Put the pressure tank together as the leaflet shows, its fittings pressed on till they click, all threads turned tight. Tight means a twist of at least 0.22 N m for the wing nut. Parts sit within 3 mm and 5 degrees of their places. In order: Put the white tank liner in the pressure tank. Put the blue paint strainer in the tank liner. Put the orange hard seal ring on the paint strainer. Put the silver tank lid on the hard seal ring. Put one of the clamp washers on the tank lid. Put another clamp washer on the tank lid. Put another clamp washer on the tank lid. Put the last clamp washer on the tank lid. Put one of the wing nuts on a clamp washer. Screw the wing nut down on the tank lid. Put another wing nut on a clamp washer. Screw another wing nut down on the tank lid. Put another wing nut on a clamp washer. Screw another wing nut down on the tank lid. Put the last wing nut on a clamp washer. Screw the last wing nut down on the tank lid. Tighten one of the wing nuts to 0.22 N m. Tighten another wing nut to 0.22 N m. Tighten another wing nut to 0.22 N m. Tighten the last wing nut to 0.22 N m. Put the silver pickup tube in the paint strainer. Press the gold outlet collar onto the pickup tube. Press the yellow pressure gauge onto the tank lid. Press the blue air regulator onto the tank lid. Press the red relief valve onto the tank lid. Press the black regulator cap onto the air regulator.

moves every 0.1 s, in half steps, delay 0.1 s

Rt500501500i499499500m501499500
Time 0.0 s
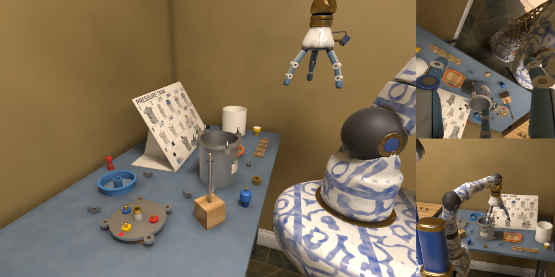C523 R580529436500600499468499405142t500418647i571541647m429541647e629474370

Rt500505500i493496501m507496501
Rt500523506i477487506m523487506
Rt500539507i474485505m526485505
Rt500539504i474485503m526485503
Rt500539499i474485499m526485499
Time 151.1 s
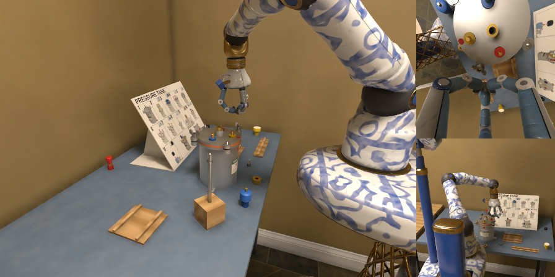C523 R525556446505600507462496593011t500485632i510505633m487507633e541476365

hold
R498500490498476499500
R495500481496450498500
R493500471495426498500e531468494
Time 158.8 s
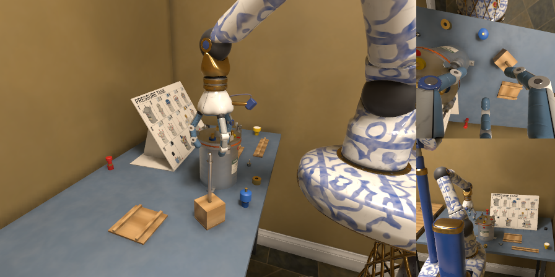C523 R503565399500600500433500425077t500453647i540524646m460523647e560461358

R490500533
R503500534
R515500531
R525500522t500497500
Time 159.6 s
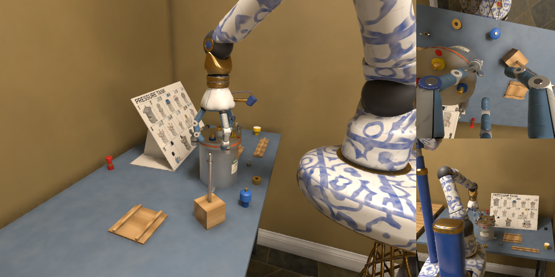C523 R508565406500600500433500426077t500453647i540524646m460523647e561459361

hold
R501500498
Rt500501500
Rt500502500
hold
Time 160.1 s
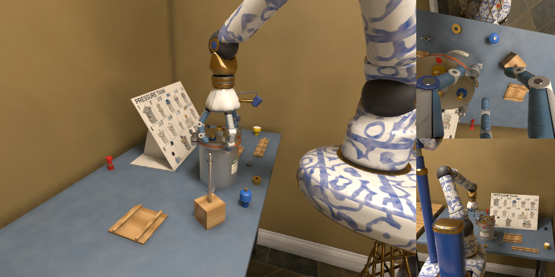C523 R510565406500600500433500426079t500450647i540524646m460523647e562458361

R501500492t500503500
R504500476
R500500465t500504500
R489500465
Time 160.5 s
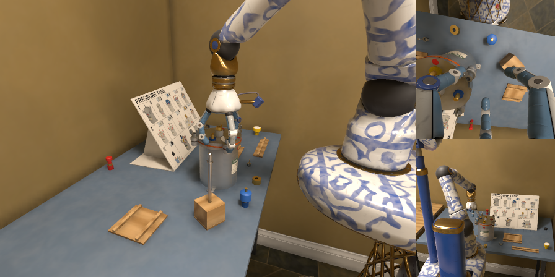C523 R510565401500600500433500426079t500451647i540524646m460523647e564458360

R476500474t500504499
R469502486t500505499
R464502502t500506499
R466500518
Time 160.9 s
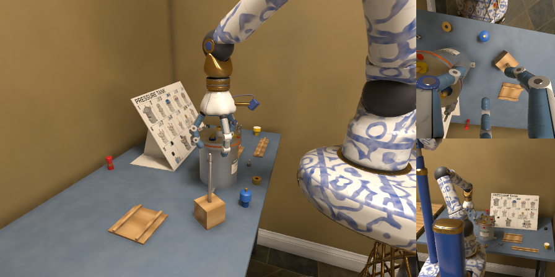C523 R505565398500600500433501426077t500453646i540524646m460523647e561460358

R476500531t500504500
R490500537e481508514
R508500536t500499501e491502511
R522500529t500497501
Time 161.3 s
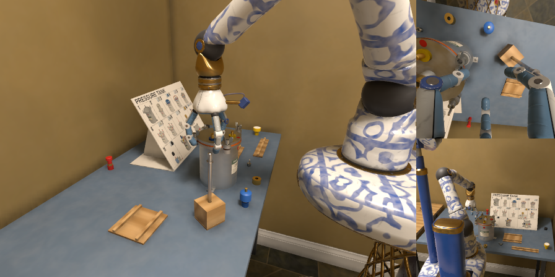C523 R502565405500600500433501426073t500459646i540524646m460523647e557462360

R532500516t500495501
R536500503t500494501
R534500487t500493500
R527500473t500494500
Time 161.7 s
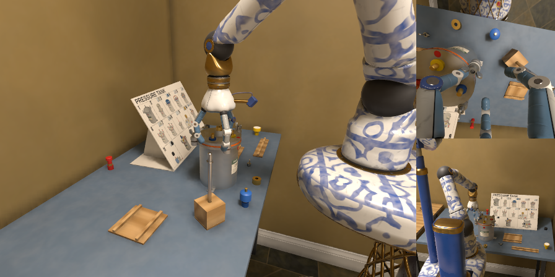C523 R509565406500600500433500426076t500455647i540524646m460523647e561459361

R513500466
R496500463
R481500470e495510481
R469500480t500503500e483518484
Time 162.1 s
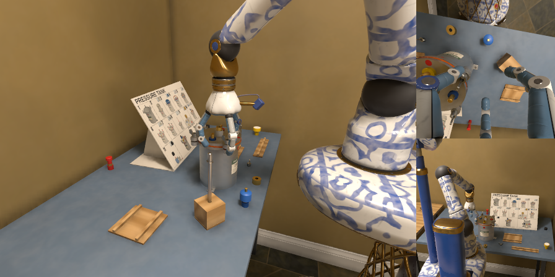C523 R509565399500600500433500426081t500448647i540524646m460523647e564459358

R465500496t500505500e476518494
R465500511t500507500e472516503
R470500528t500507500
R481502538
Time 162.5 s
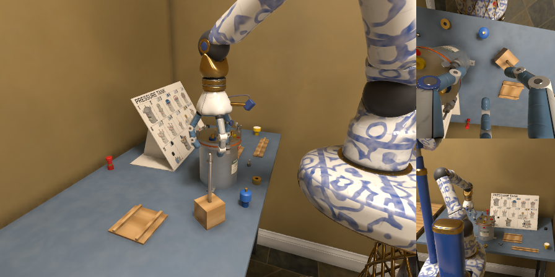C523 R503565399501600500432501426077t500453647i540524646m460523647e560461357

R498500539499498502500
R516500533t500498500
R527500523
R535500509t500495500
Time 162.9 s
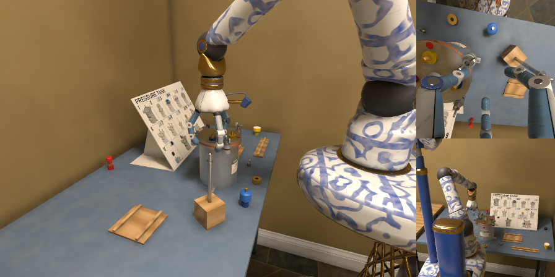C523 R504566406500600500433500426074t500458646i540524646m460523647e557462361

R536500492t500494500
R529500478e525488487
R518500469t500496500
R503500464
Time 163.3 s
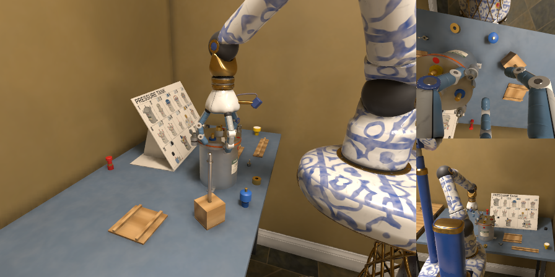C523 R510566403500600500433500426079t500451647i540524646m460523647e563458360

R488500468
R474500475t500503500
R465500489t500505500
R463500504t500506500
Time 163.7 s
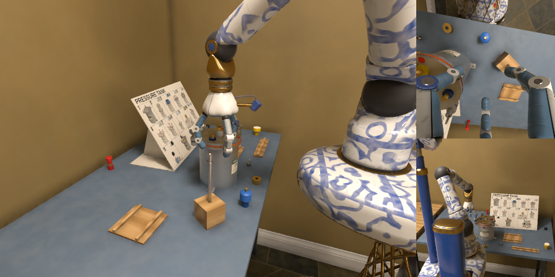C523 R506566398500600500433500426080t500448647i540524646m460523647e562460358

R467500520t500507500
R476502535
R492502538e481508514
R510500537e492502514
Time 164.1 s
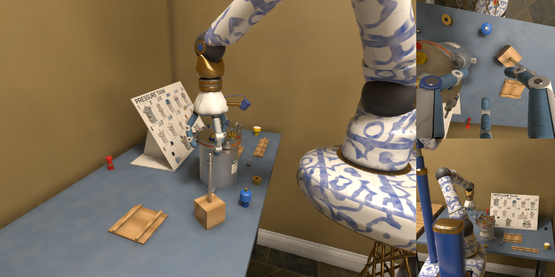C523 R502566403500600500433500426074t500457646i540524646m460523647e557462360

R523500527t500497500
R533500514t500496500
R536500498t500495500
R533498484t500495500
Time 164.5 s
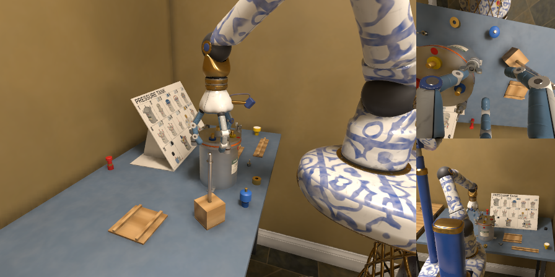C523 R506566407500600500433500426075t500456646i540524646m460523647e558461361

R523496482t500496500
R511490490
R501476498
R498460504e517490496
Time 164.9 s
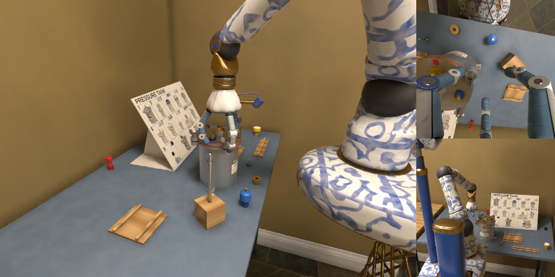C523 R510564404500600500433500426079t500451646i540524646m460523647e564457361

R499462502t500502501
R500480500t500502500
R499494502t500502500
hold
